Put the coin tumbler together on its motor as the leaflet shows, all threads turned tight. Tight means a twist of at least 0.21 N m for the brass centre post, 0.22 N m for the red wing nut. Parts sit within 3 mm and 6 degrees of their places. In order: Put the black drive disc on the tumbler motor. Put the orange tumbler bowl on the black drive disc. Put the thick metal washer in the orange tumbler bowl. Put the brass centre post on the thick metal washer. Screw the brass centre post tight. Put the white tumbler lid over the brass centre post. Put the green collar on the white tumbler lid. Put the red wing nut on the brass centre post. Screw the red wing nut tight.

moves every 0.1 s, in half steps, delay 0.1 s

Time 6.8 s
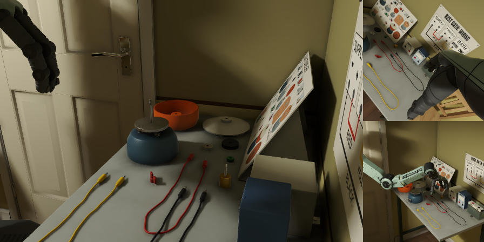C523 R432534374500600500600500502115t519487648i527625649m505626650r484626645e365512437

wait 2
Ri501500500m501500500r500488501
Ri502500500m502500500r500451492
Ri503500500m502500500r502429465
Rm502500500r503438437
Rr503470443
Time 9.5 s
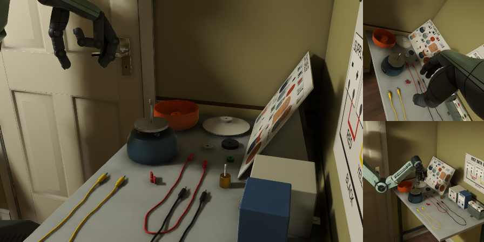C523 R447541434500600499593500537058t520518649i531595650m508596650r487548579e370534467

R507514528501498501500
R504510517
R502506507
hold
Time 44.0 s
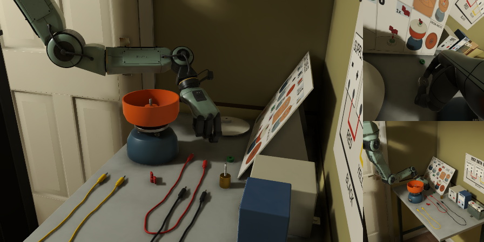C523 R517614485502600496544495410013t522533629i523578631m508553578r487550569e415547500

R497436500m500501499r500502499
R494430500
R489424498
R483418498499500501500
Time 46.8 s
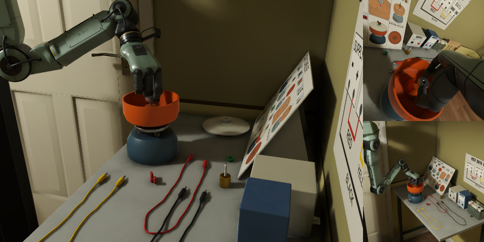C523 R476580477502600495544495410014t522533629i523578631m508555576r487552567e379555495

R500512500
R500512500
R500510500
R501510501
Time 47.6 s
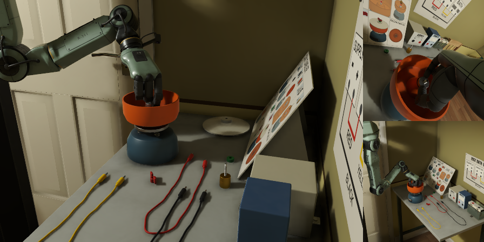C523 R476584477502600495544495410014t522533629i523578631m508555576r487552567e377555494

Rt500505498i501494498
Rt500502499i500498499
Rt500499500i500501500
hold
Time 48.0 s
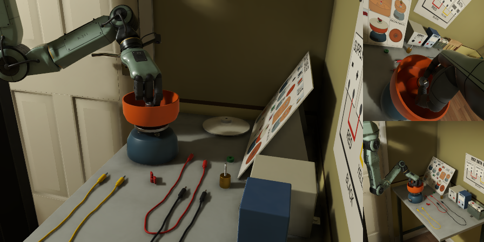C523 R476584477502600495544495410014t522533629i523578631m508555576r487552567e377555494

Rt500498500
Ri500501500
Rt500496500i500503500
Rt500494500i499506499m500499504r500498503
Rt500496500m500498508r500497507
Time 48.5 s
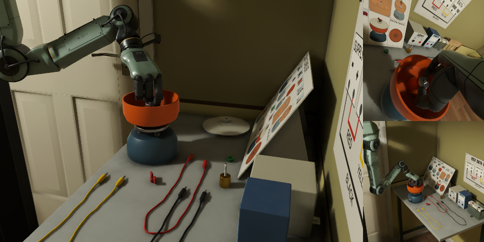C523 R476584477502600495544495410018t522531629i523580631m508555576r487552567e377555494

Rt500499500i499503499m500498509r500497508
R500498500m500499509r500498508
R500486500i500499500m500500506r500499505
R500472500501502499500r500500504
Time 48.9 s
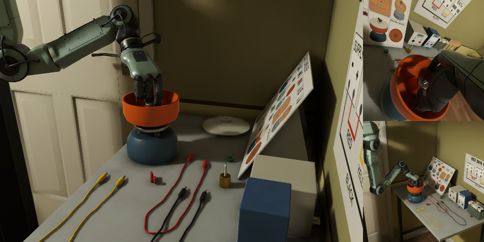C523 R476584477502600495544495410022t522527629i522585630m508552585r487549576e377555494

R500458500504506501500m500500502
R501452499506510503500
R501452499506510503500
R501462499504508504500
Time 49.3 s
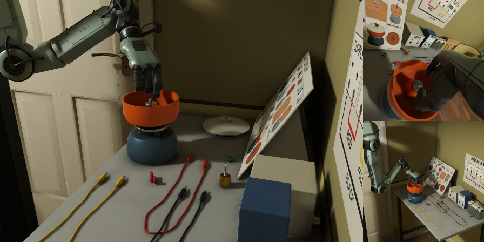C523 R476576477502600498540497408022t522527629i522584630m508552589r487549580e382555495

R501478499
R500492500500502500500
hold
R500500500
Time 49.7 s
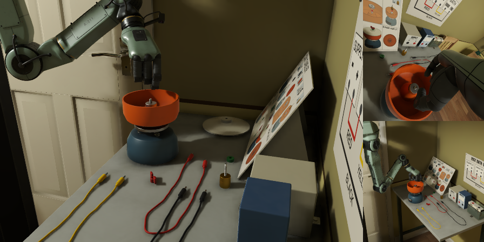C523 R476570477500600500536500407022t522527629i522584630m508552589r487549580e386555495

hold
Rt501498504i500505507m500500505
Rt501488515i501517517m499504524
Rt502474520i505531519m498530550
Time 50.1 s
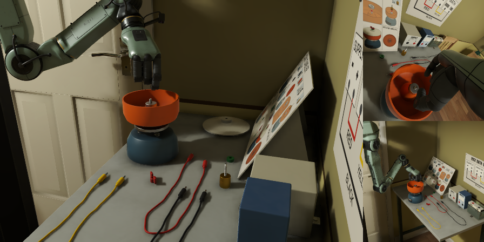C523 R476570477500600500536500407024t522526631i522587635m508552592r487549580e386555495

Rt499466514i505530511m500557552
Rt498471504i506522502m501567534
Rt496484499i505509499m502540513
Ri503505499m501522501
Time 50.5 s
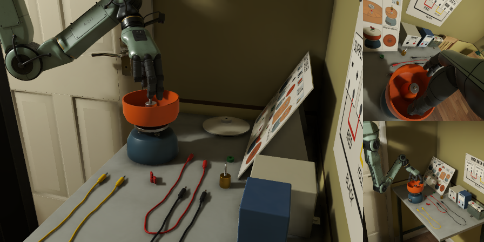C523 R476570477500600500536500407107t522491648i528623650m507612650r487549580e386555495

Ri502502500m501509500
hold
R501498499t500501501i500495501m500498500
R508490494t500505501i500491501m500492500
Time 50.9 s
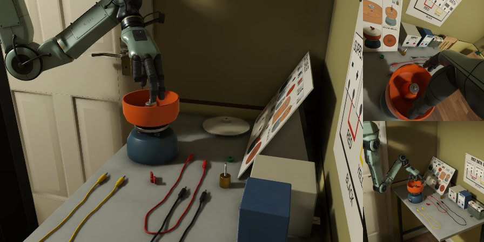C523 R476570477500600500536500407115t519487648i531626649m508625650r487549580e386555495

R516482488t500508501i500489501m500489500
R530484479t500511501i500490500m500489500
R544490470t500510501i500490500m500489500
R555496461i500489500m500489500
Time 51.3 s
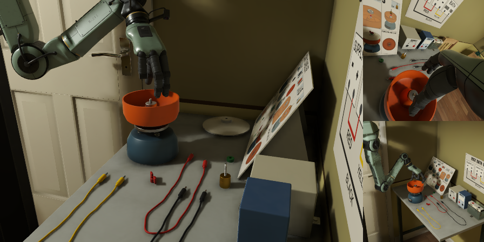C523 R481567474500600500536500407097t519496649i531612650m508613650r487549580e391554495

R563500455t500505499i500489500m500489500
R568506449t500502498i500489500m500489500
R575508444t500505499i500489500m500489500
R578510441t500508500i500489500m500488500
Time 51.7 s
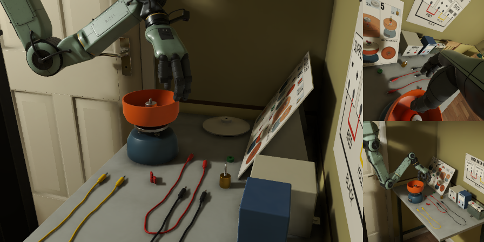C523 R496568463499600500536500407076t519503649i531598650m508599650r487549580e403551493

R575510439t500510500i500494500m500490500
R572512436t500511500i500495500m500495500
R569514433t500510500i500496500m500497500
R562522429t500511500
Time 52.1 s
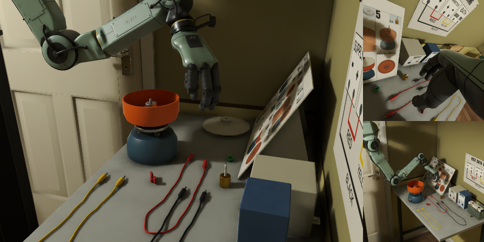C523 R513570450499600500536501407055t519515649i531589650m508588650r487549580e417546488

R553532430t500501500m500498500
R540552444t501504499i500497499m500497499r500500499
R527568462t500501500i500500499m500499500r500499500
R516572477t500505500r500499500
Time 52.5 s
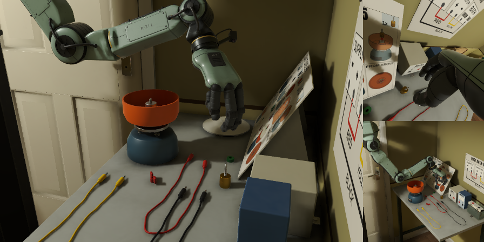C523 R524580436499600501536501407045t520521649i530585650m508586650r487549579e427540482

R508570488i500499500m500499500r499500500
R503562494t500501500i500501501m500501500r500501500
R500552497t500502500
R500542500
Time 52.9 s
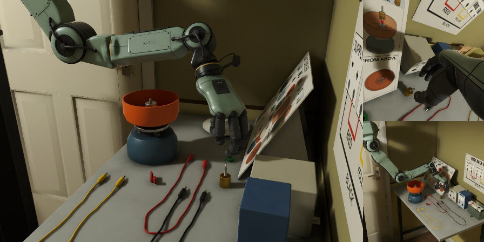C523 R526594433500600500536500407043t519524649i531586650m508586650r486549579e427539481

R499530501
R499516501
R499504501500500500500
hold
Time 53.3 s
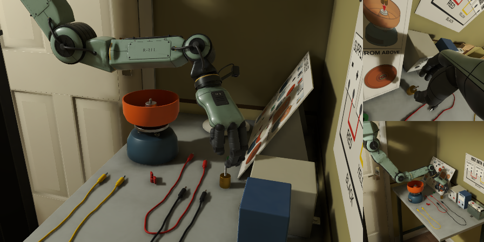C523 R525599433500600500536500407042t520526649i531587650m508587650r487549580e427540481

R501500501
hold
R500504500
R500520500
R500538500
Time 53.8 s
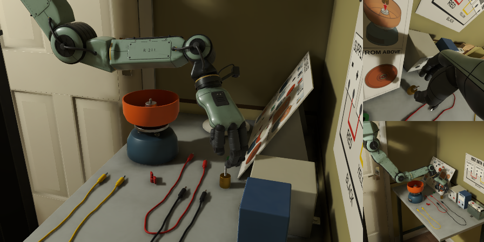C523 R526600433500600500536500407042t520526649i531587650m508587650r487549580e427540481

R500546500
R500546500
R500542500
R500534500
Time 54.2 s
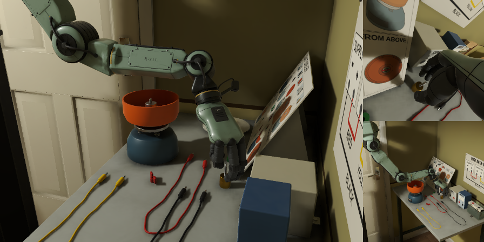C523 R526610433500600500536500407042t520526649i531587650m508587650r487549580e428539481

R500526500
R500520500
hold
hold
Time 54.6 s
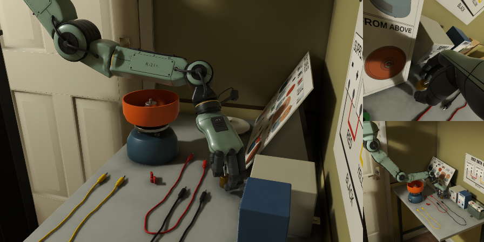C523 R526616433500600500536500407042t520526649i531587650m508587650r487549580e430538480

hold
hold
Rt500504500i500495500m500496500
Rt500505500i500494500m500495500
Rt500505500i500494500m500495500
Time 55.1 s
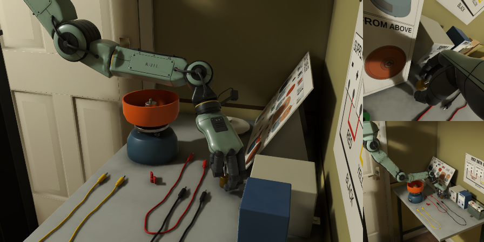C523 R526616433500600500536500407038t520527649i531585650m508585650r487549580e430538480

Rt500505500i500494500m500495500
Rt500504500i500494500m500495500
Rt500504500i500494500m500495500
Rt500505500i500494500m500495500
